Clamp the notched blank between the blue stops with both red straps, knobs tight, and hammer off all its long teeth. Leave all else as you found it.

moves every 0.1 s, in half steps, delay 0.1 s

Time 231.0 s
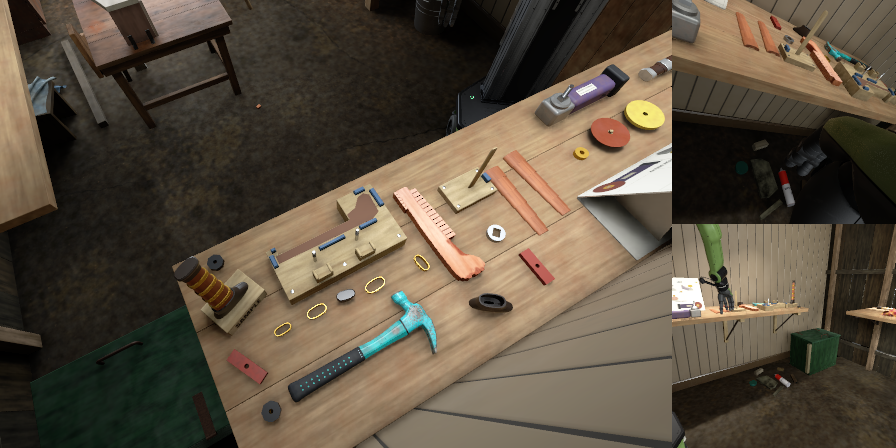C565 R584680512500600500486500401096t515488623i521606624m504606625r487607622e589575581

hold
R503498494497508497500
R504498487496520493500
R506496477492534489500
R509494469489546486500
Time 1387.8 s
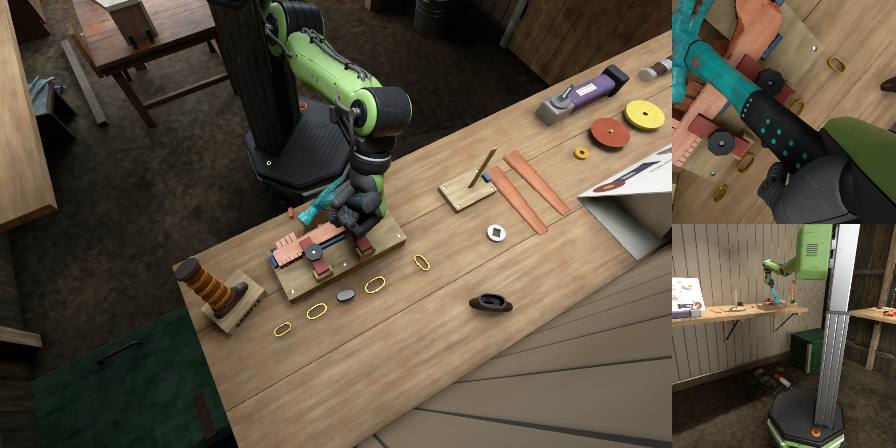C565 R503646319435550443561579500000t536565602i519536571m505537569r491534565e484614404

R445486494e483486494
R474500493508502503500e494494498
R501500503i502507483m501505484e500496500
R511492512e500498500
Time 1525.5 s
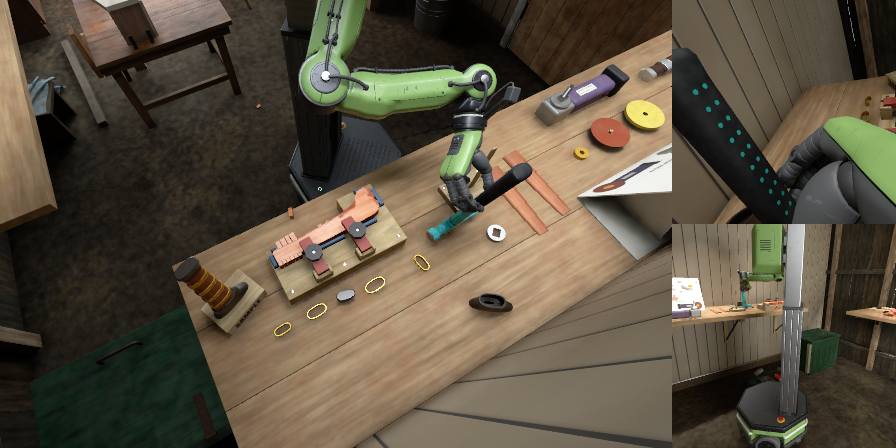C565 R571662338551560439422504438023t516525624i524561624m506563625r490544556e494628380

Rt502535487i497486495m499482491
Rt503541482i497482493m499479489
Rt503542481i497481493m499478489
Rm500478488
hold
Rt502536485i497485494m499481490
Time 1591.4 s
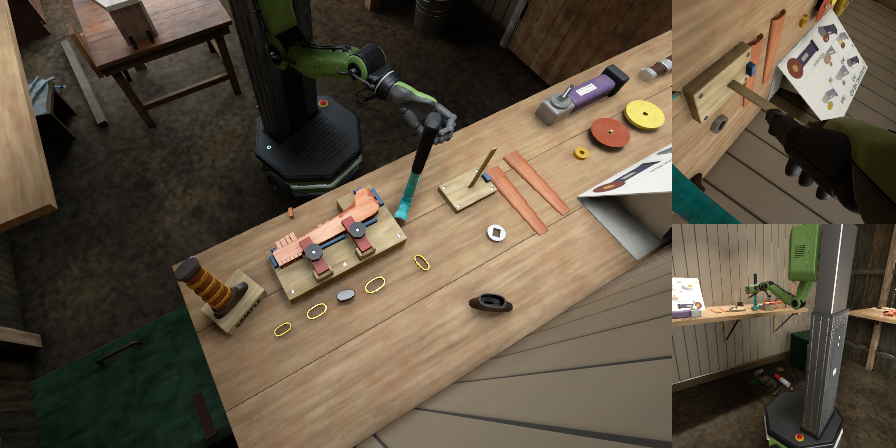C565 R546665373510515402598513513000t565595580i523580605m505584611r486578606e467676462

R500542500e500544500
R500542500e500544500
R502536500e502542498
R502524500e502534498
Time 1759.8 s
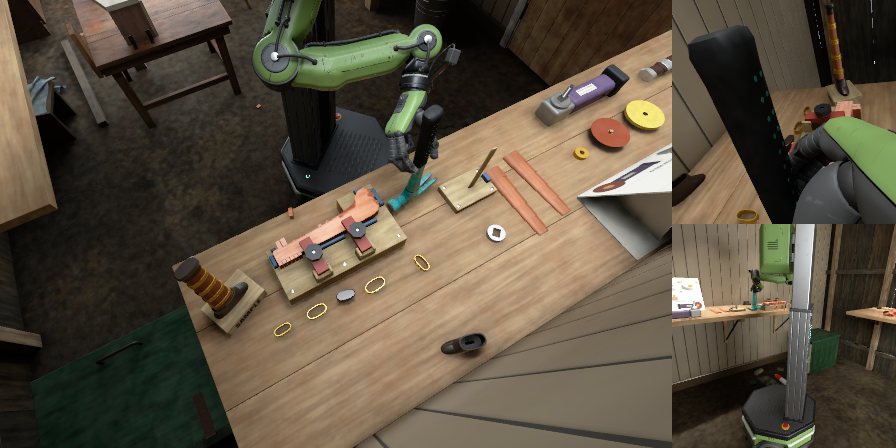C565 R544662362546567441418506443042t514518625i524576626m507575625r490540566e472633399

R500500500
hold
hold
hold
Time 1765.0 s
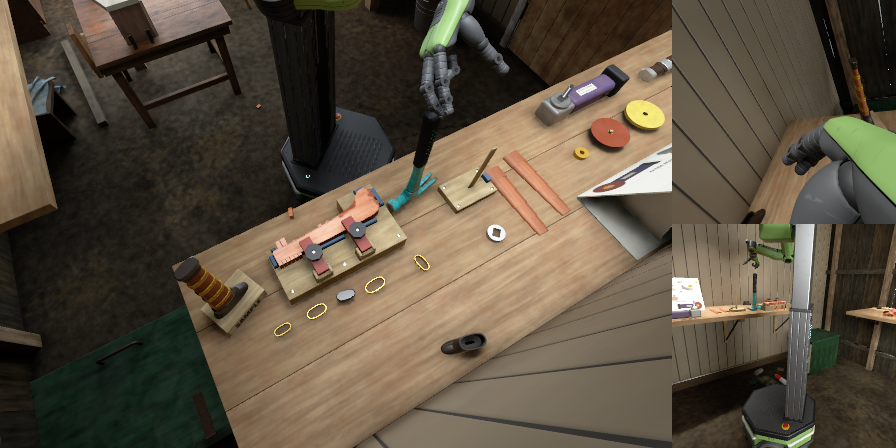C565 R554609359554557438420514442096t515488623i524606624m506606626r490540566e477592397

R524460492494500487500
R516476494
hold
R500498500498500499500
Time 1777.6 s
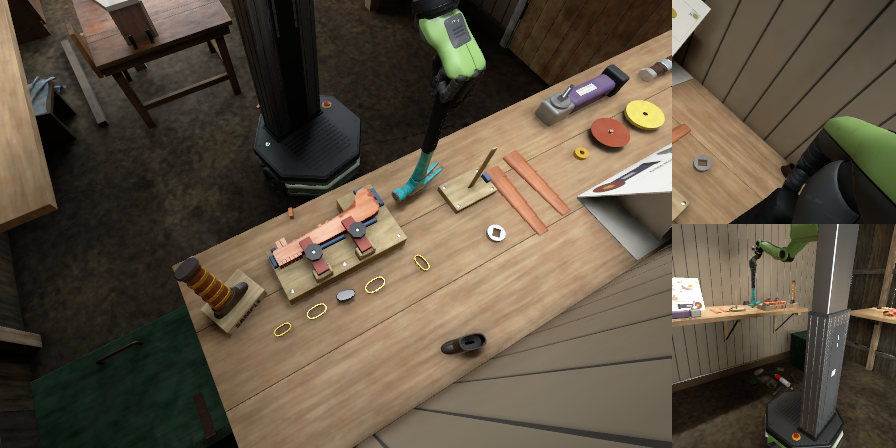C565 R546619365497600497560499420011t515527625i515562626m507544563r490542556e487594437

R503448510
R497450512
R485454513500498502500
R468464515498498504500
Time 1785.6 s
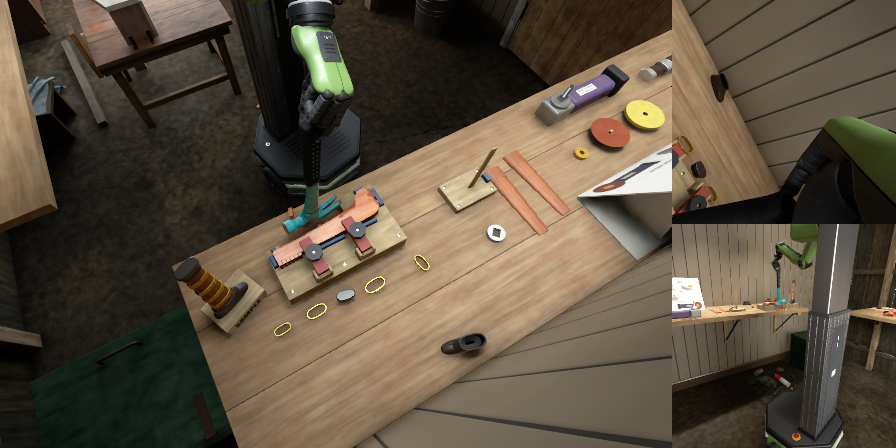C565 R490618347462588470561500421012t516527625i515562626m507545563r490543556e452604432

R507466507500500500500
R515452510502500498500
R521448512502500496500
R528452517505502492500
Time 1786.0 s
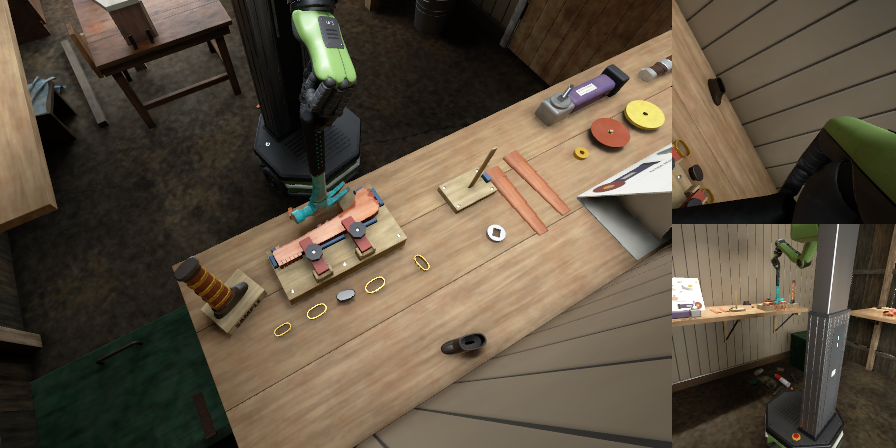C565 R492612348463588471561500421012t516527625i515562626m507545563r490543556e454603431

R536462524507506489500
R543474531510508485500
R549482533512510481500
R551486535512510481500
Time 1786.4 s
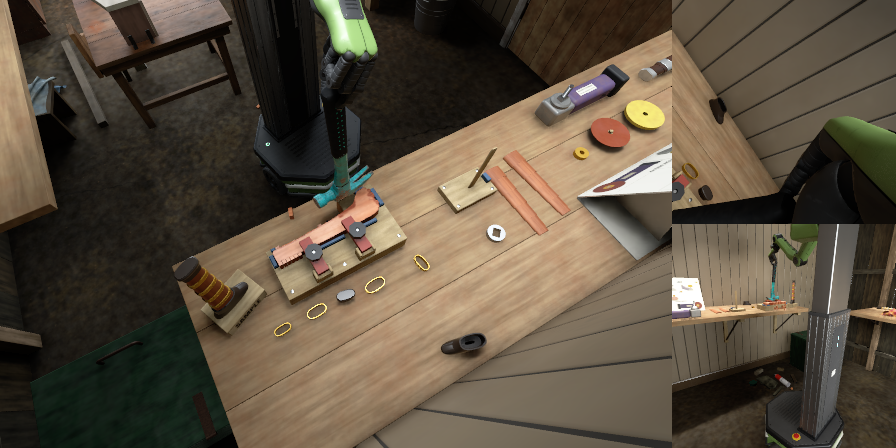C565 R502606354472594479557499418012t516527625i515562626m507545563r490543556e462600430

R555488536512510481500
R557488536514512481500
R557488534514512479500
R557490530512514479500
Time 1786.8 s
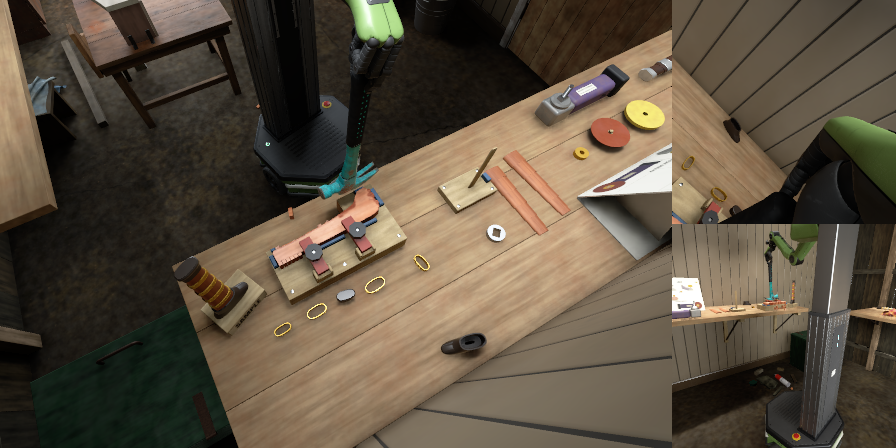C565 R513604361484598490550499413012t514527625i515562626m507545563r490543556e470599431

R556494524512514477500
R553494517510516477500
R551494513508516477500
R549496509508516479500
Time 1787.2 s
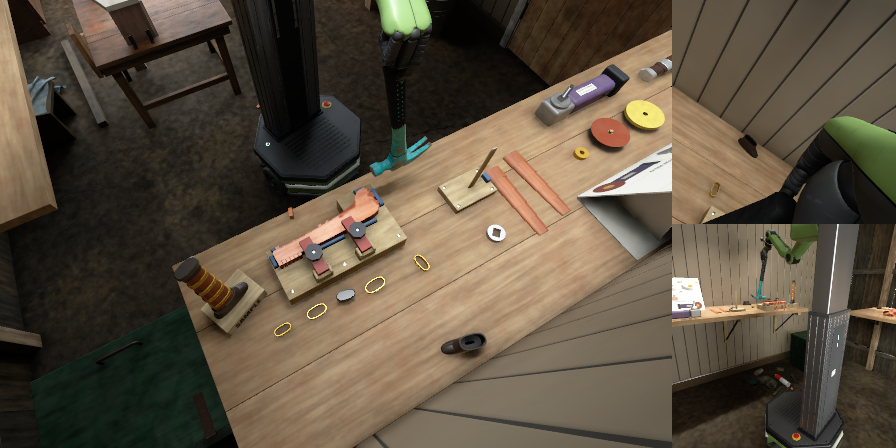C565 R525604365499600498540499408012t514527625i515562626m507545563r490543556e476598433

R549496509508514479500
R547498509508516479500
R549502509508516477500
R547508509508514479500
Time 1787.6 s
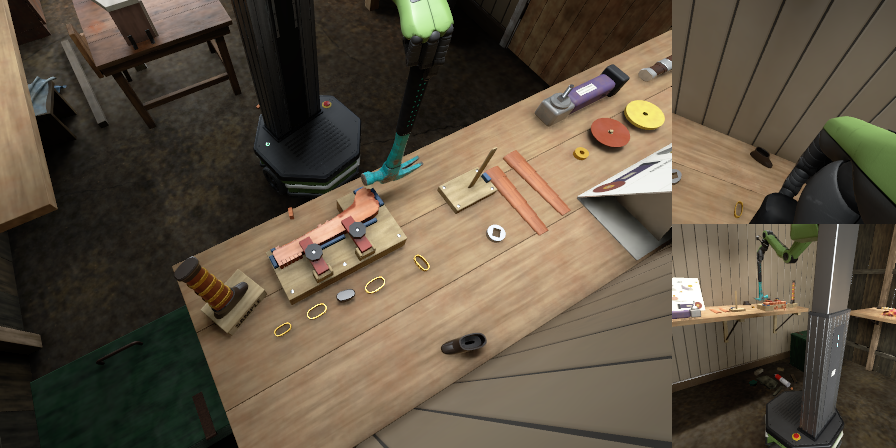C565 R534605366512599503530499405011t512527624i515562626m507545563r490543556e479597435

R545512511506512479500
R541518508504512480500t507529489i506470486
R537524508504512480500
R531526507504510482500
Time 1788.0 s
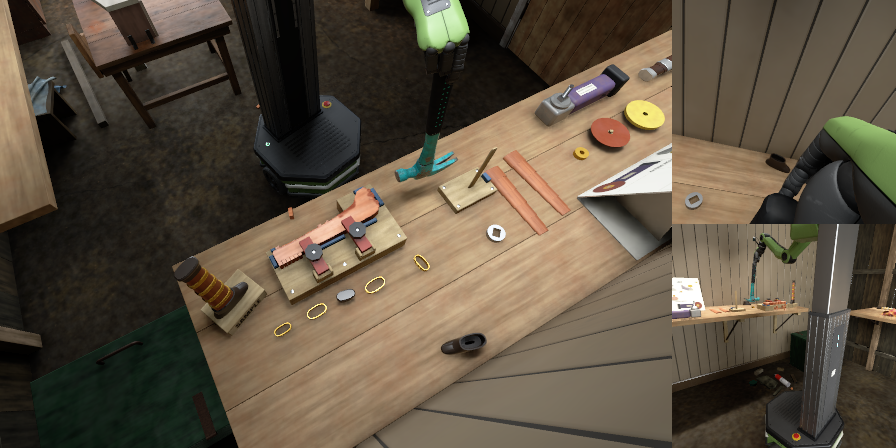C565 R545610367528596505520500402012t513527624i515562626m507545563r490543556e483598438

R524530504503508486500
R514530503501504490500
R506530503500502496500
R500528502
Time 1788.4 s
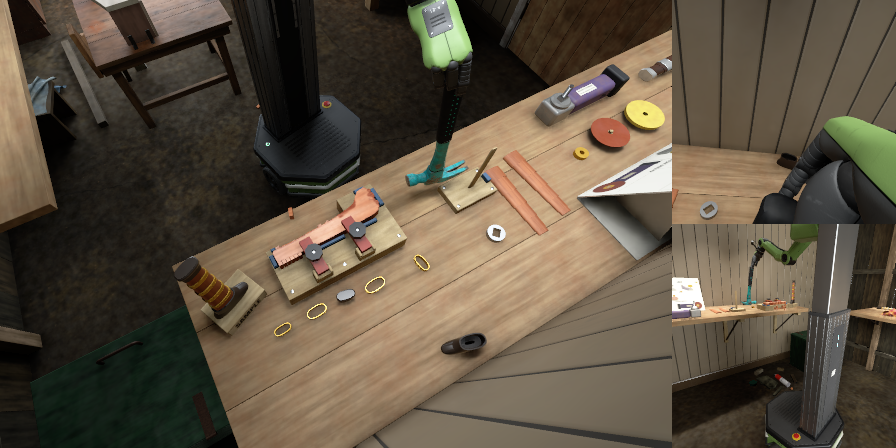C565 R549616367535594505516500401012t513527624i515562626m507545563r490543556e483601440

R498524502
R498516502t507530490
hold
hold
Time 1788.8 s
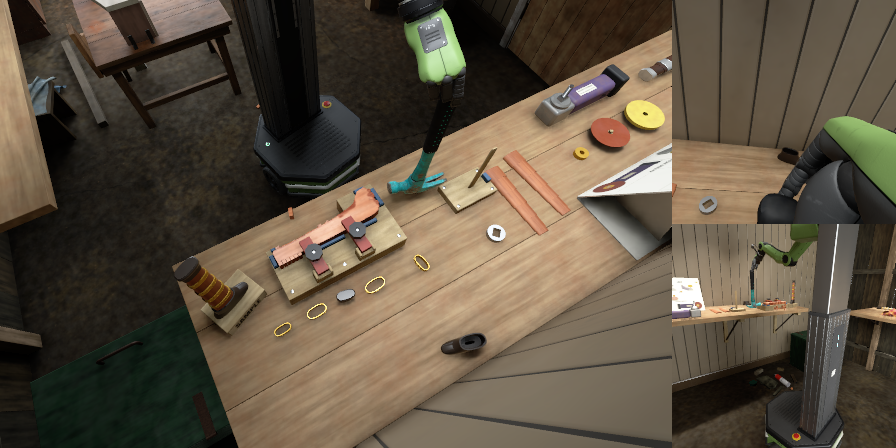C565 R548622367535594505515500401012t513527625i515562626m507545563r490543556e482603442

Rt507531489i506471487
hold
hold
R496500500500500500500
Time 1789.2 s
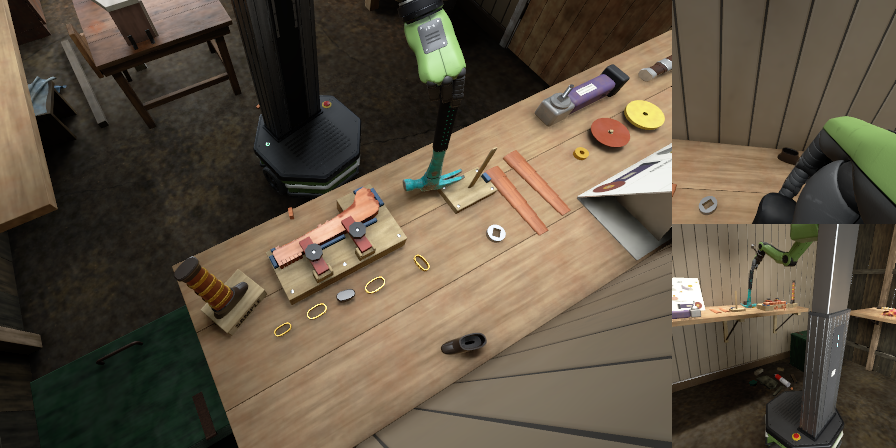C565 R548622367535594505515500401012t515526625i515562626m507545563r490543556e482603442

R492504495500500502500
R491504493
R491502491500500502500
R493502491500500502500
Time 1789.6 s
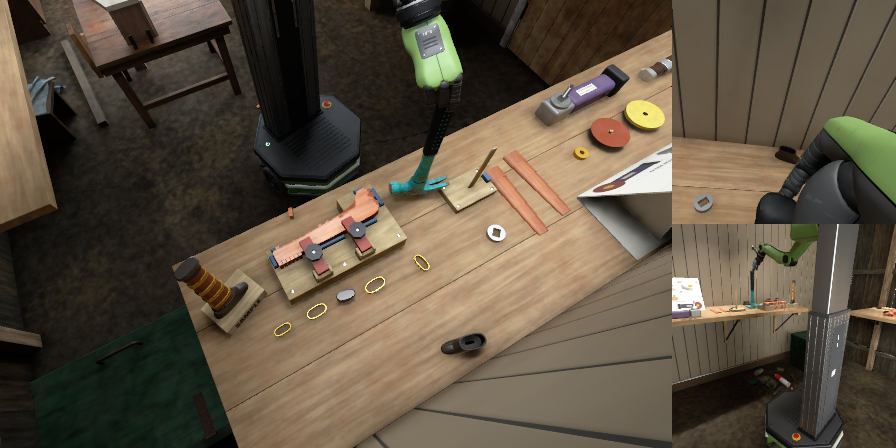C565 R547624366533594505515500401012t515526625i515562626m507545563r490543556e481603441

R493504493500500502500
R493504493500500502500
R493504491500500502500
R493502491500500502500
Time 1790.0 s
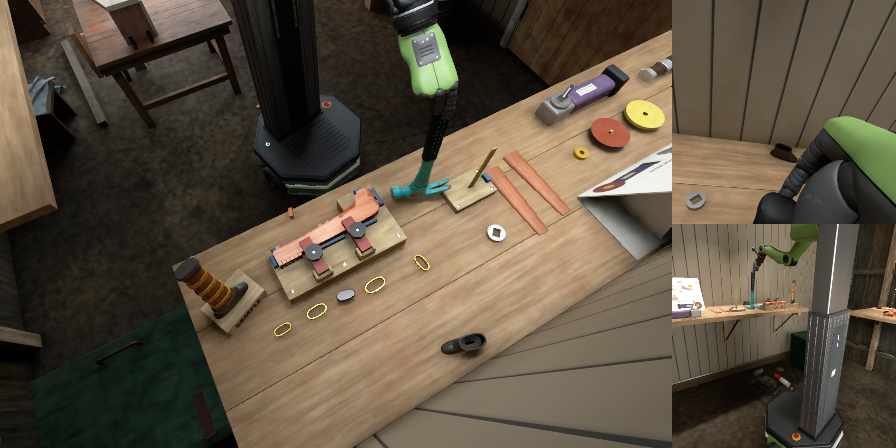C565 R545626363531595505515500401012t515526625i515562626m507545563r490543556e480602440

R493502493500500502500
R494500497
hold
R500494502
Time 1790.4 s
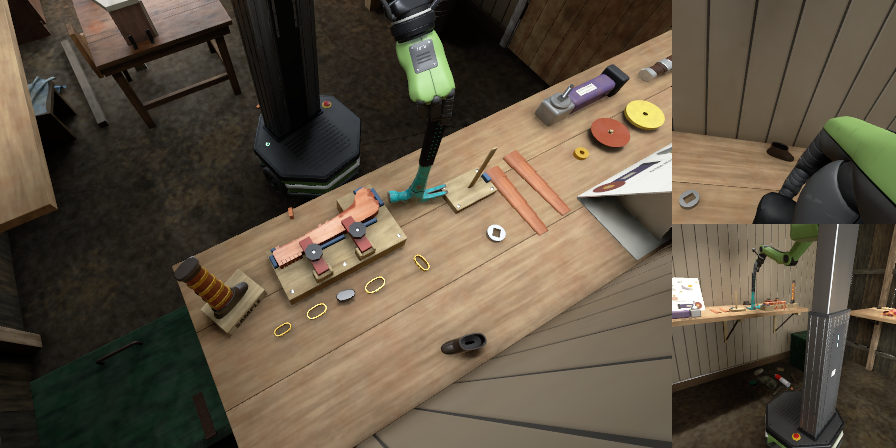C565 R544627362530595505515500401012t515526625i515562626m507545563r490543556e480601439

R500492502500498500500
hold
hold
hold
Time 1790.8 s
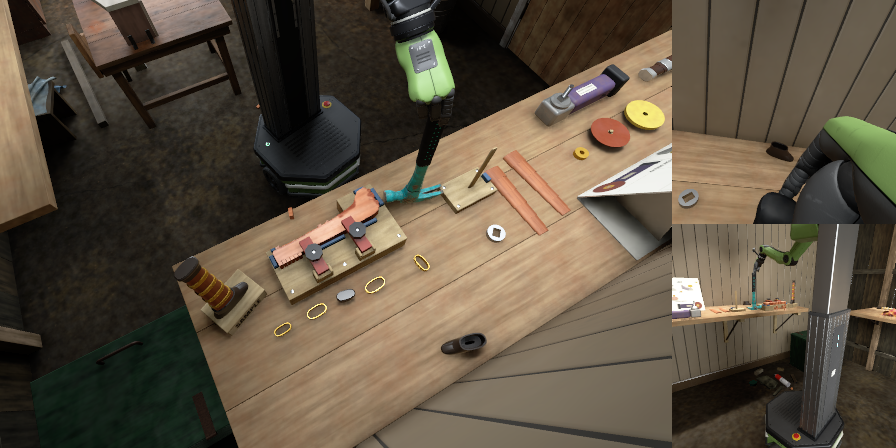C565 R544627362529595505515500401012t515526625i515562626m507545563r490543556e480601439

hold
R502494504
hold
hold
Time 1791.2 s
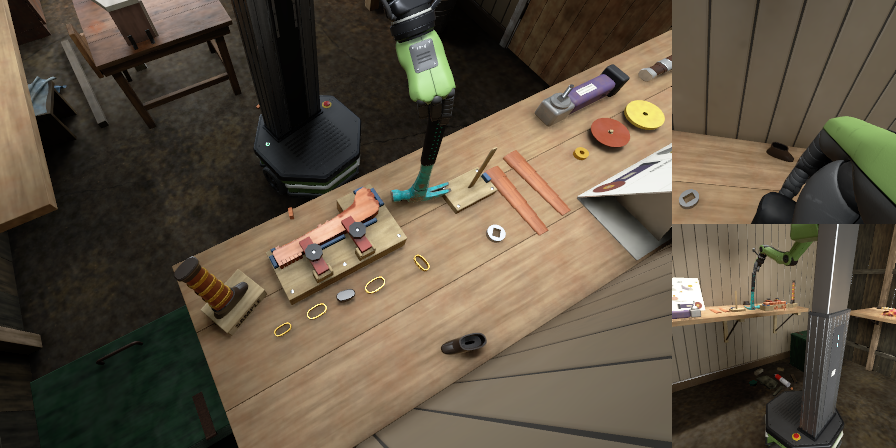C565 R544627362530595505515500401012t516526625i515562626m507545563r490543556e480601439

hold
R500500504
R500504504
R500508504
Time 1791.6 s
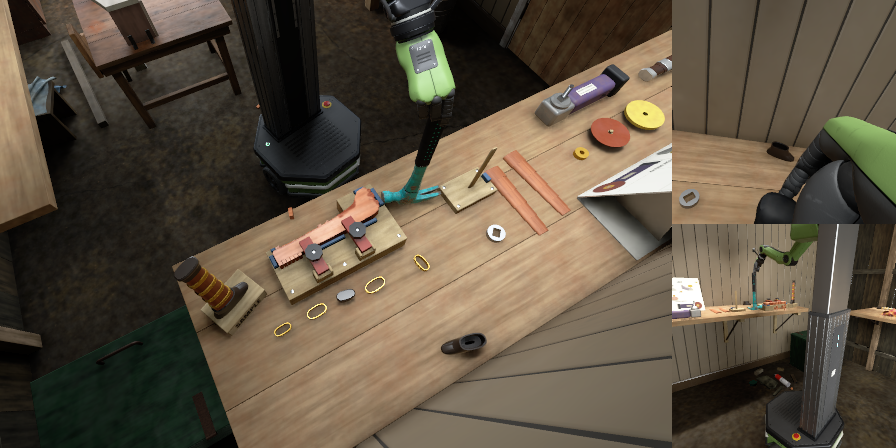C565 R544628362529595505515500401012t515526625i515562626m507545563r490543556e480601439

R502506502
hold
hold
hold
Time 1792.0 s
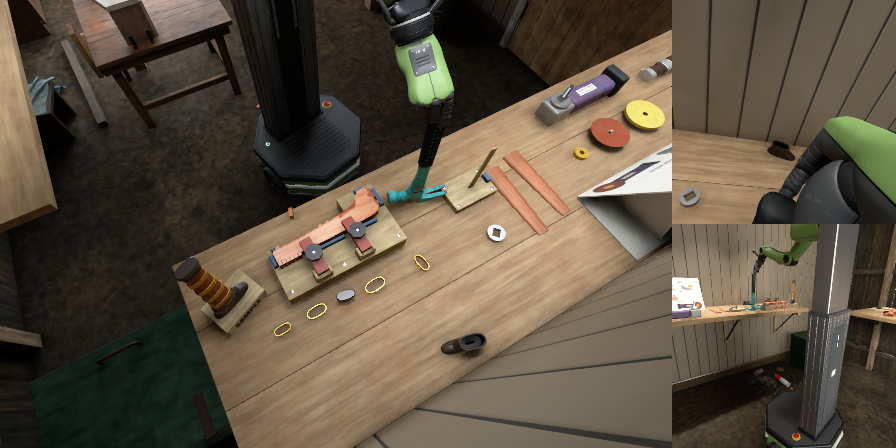C565 R544629362530595505515500401012t516526625i515562626m507545563r490543556e480602439

hold
Rt503526491i504476490
R500500502t503523493i504478492
Rt503521494i504480493
Rt502519494i503482493
Rt502518495
Ri502483494
Rt502517496i503484495
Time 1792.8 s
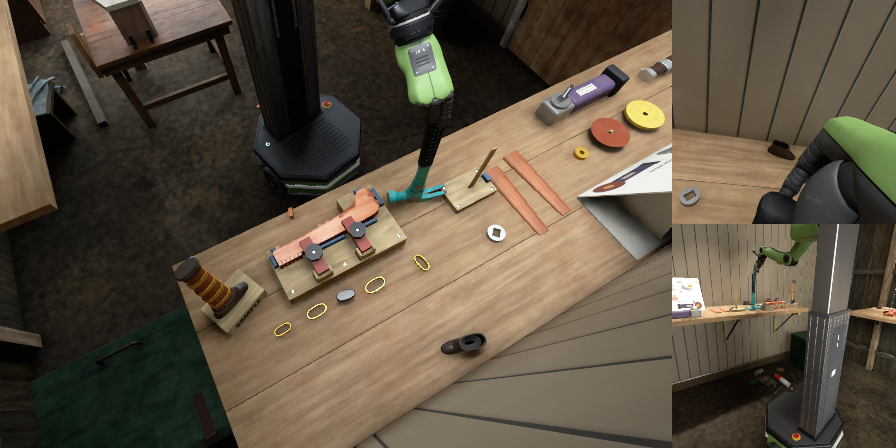C565 R544629362530595505515500401012t516526625i515562626m507545563r490543556e480602440

Ri502485495
Rt502515497i502486496
Rt502513497i502488497
Rt501511497i501490497
Rt501510498i501491497
Rt501509498m500500501r500499501
Rt501508498i501492498
Ri501493498m500499502r500499502
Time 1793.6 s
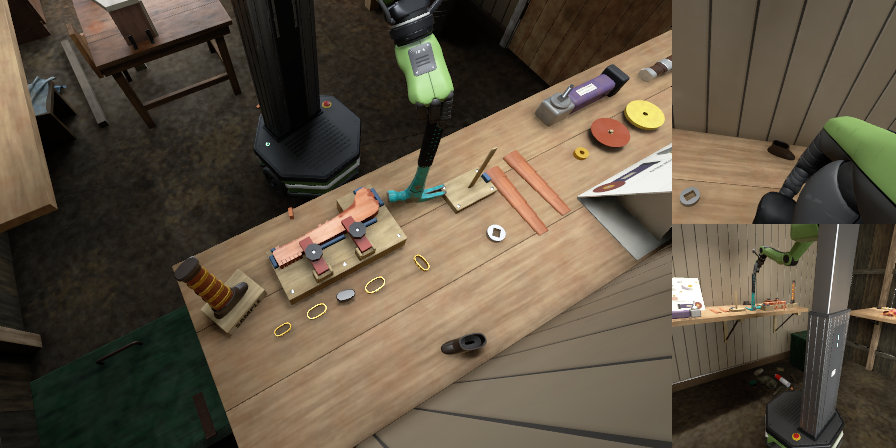C565 R544629362530595505515500401013t516525625i515563626m507544564r490542557e480602440

Rm500499502
Rt501508499m500500502r500499502
R502504500t501506499i501495499r500500501
Rt500502500i500498500m500500499r500500499
R500504500500500500500t500499500i500501500
R500504500t500498500i500502500
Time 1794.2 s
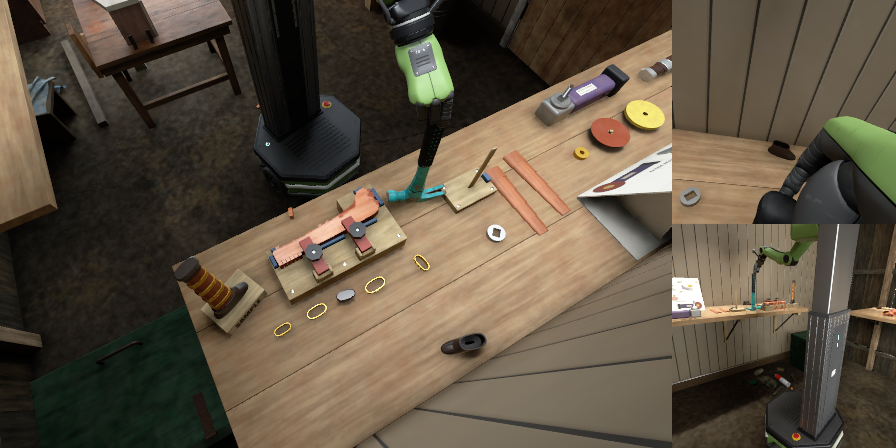C565 R544629362530595505516500401014t516525625i515564626m507544565r490542558e480602440

Rt500497500i500503500
Rt500496500i500504500
Rt500490499i500512499m500500502r500499504
Ri500513499m500500506r500499505
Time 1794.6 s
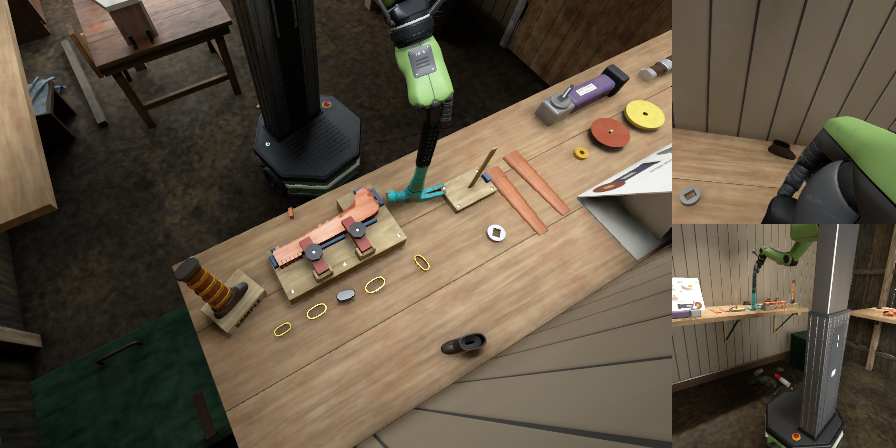C565 R544629362530595505515500401023t516519625i515570626m507544565r490542558e480602440

Rt500495500i500509500m500499507r500499506
Rm499500506r500499505
Rm499500504
hold
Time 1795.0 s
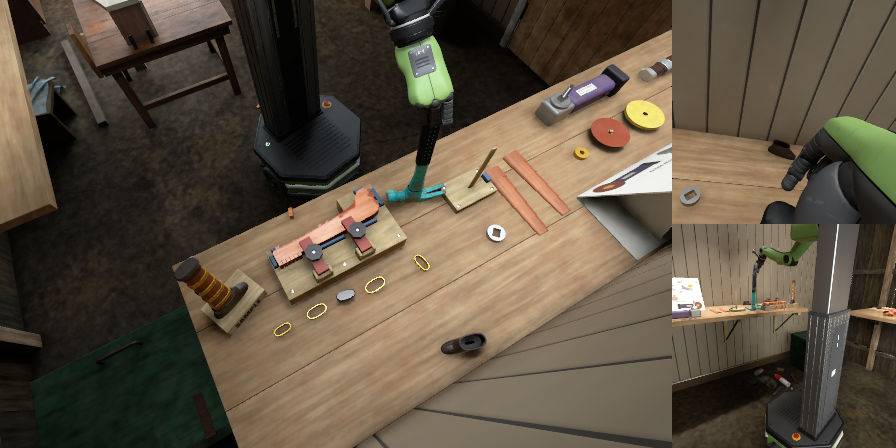C565 R544629362530595505516500401032t516514625i515579626m506543573r490540565e480602440

hold
hold
hold
hold
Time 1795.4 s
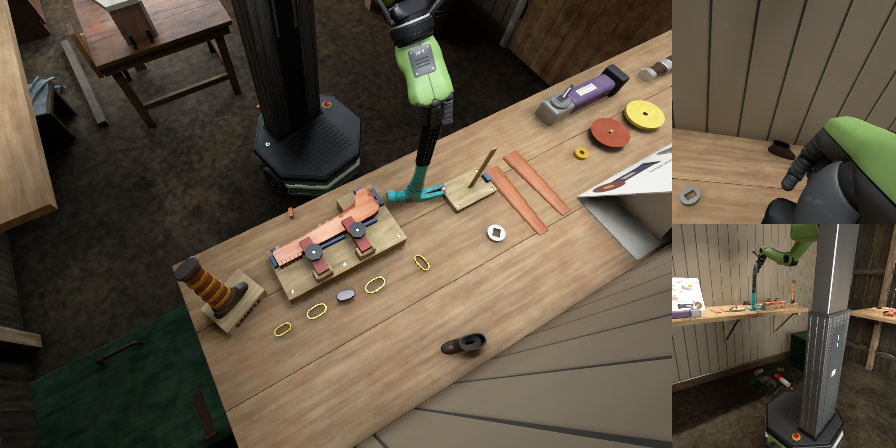C565 R544629362530595505515500401032t516514625i515579626m506543574r490540566e480602440

R500500498
hold
hold
R500500500
hold
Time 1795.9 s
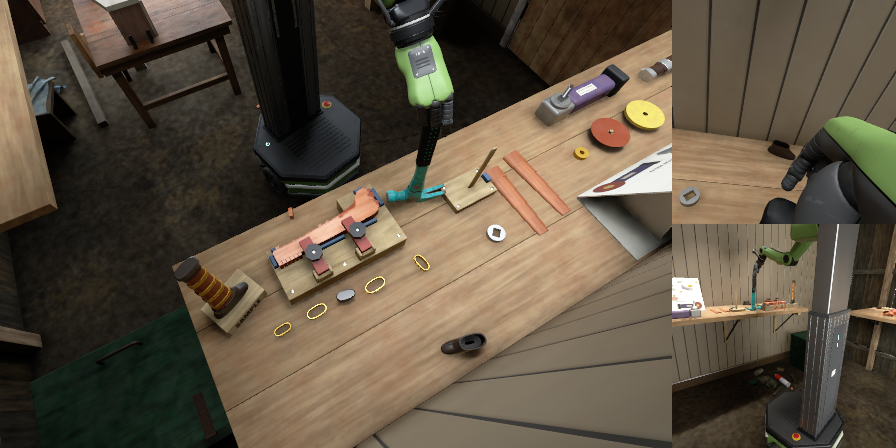C565 R544629362530595505515500401032t516514625i515579626m506543574r490540566e480602440

hold
R500484500t500496500i500504500
R500468500t500490500i500510500
R500456500
R500454502
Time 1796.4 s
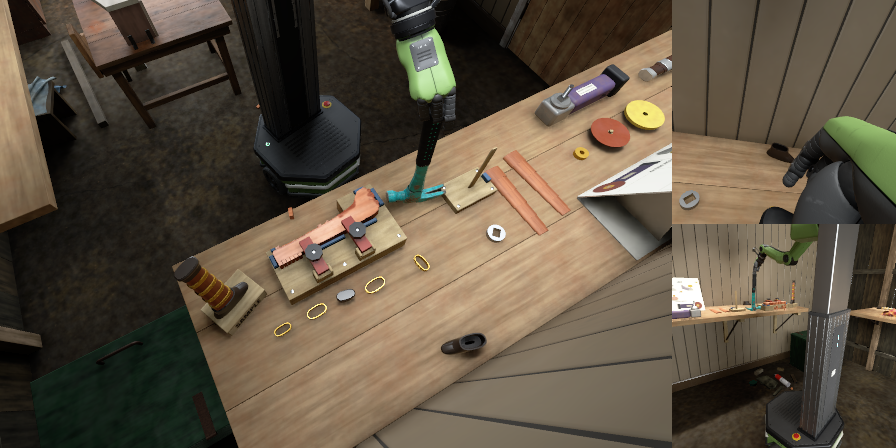C565 R544624362530595504515500401044t515506625i515588626m506543574r490540566e481600439

R498450504
R497446506
R495434508500498502500
R491428513498496504500
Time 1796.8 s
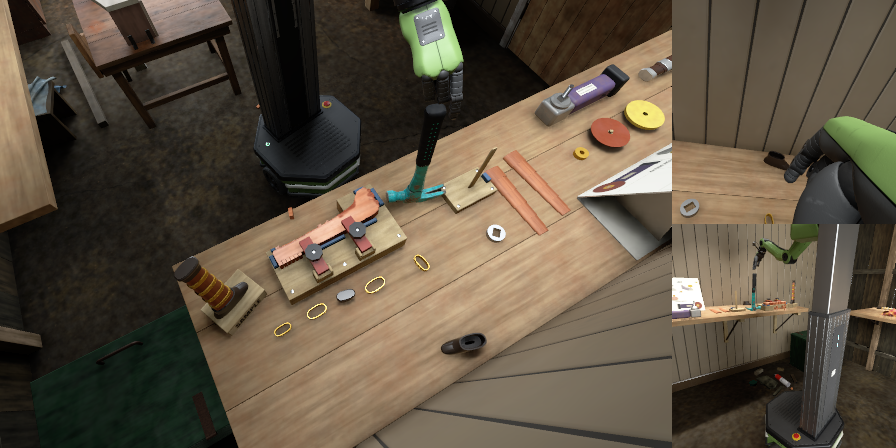C565 R544614363530595504515500401047t516504625i515589626m506543574r490540566e481599437

R479434524493488509500
R468450537486478517500
R461472544482470522500
R457490546481466526500
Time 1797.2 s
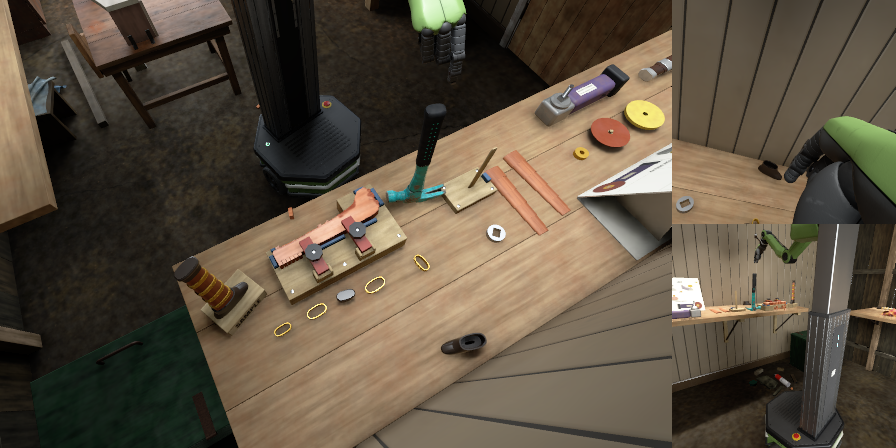C565 R537602369519598499530493405047t516504625i515589626m506543574r490540566e480599437

R455498548479464528500
R457500548479464526500
R457500548479466526500
R455498548479466528500
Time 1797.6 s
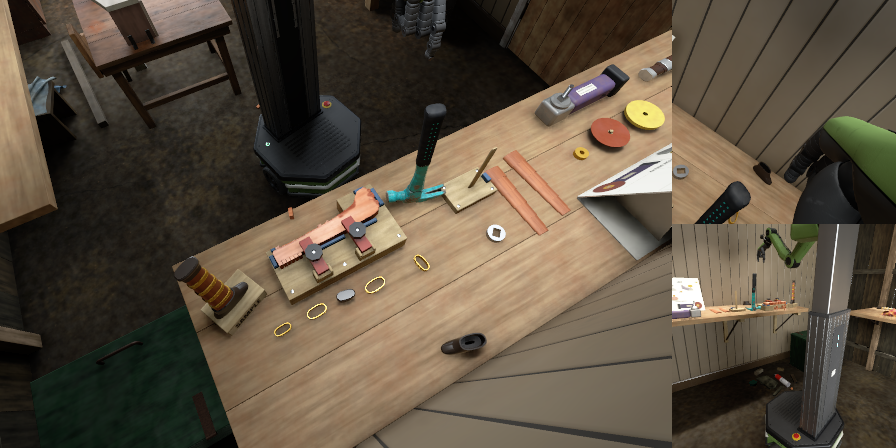C565 R528601378504599488552488415047t516504625i515589626m506543574r490540566e476605441

R455498548479466528500
R457500548479466528500
R457500546481466528500
R455500546479466528500
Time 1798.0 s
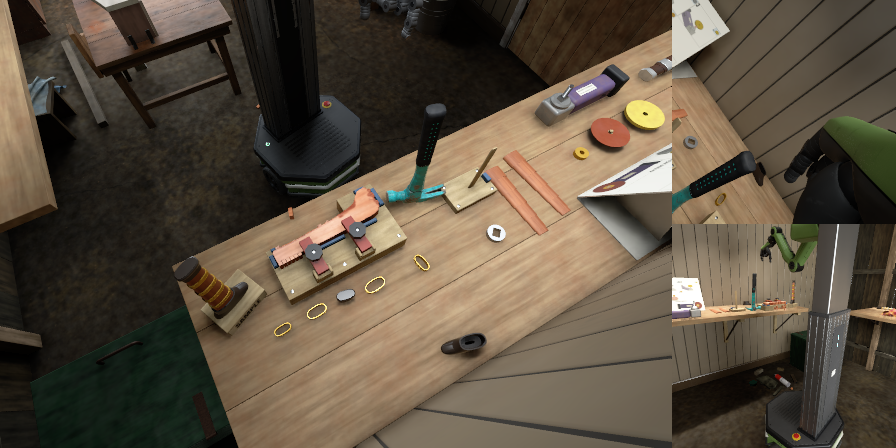C565 R518601387489595471573488433047t516504625i515589626m506543574r490540566e471612446

R455500548479468528500
R455500546479468528500
R462500540481472524500
R471500531486478519500
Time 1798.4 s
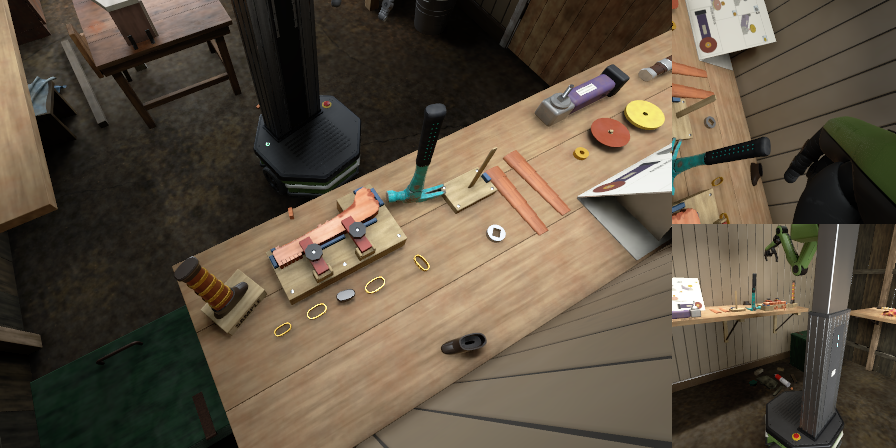C565 R508600397480585452590496456047t516504625i515589626m506543574r490540566e464618452

R482500516493488511500
hold
hold
hold
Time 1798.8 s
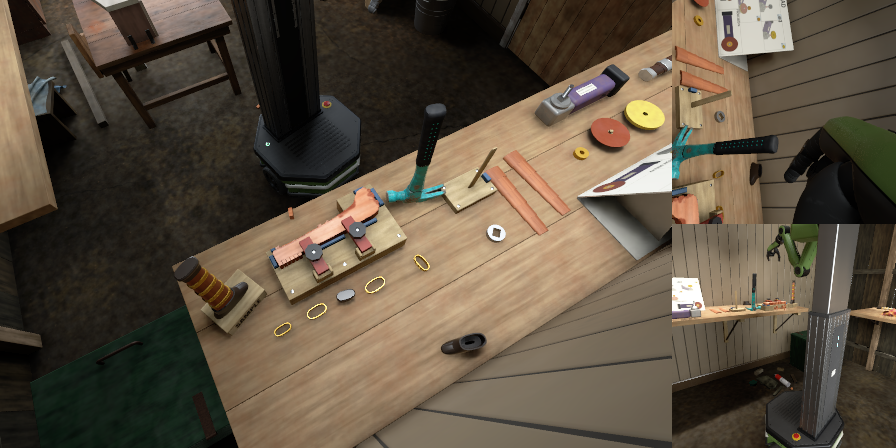C565 R505600399478582448592500461047t516504625i515589626m506543574r490540566e462619454

R495528493506510497500t499502500i500497500
R489560489511520491500t499503500i500496500
R479588486513526487500
R473600487514530485500t500502500i500498500
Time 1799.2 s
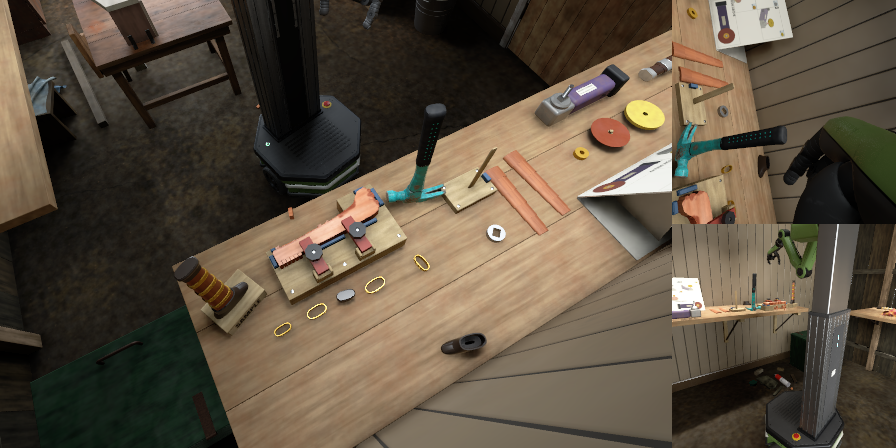C565 R503611397477587456587498450043t515506625i515586626m506543574r490540566e455622457

R467610489516534484500t500502500
R462616494516534484500t500502500
R456618500514534483500t500501500i500497500
R449614505512532483500t500502500i500496500m500500498r500501498
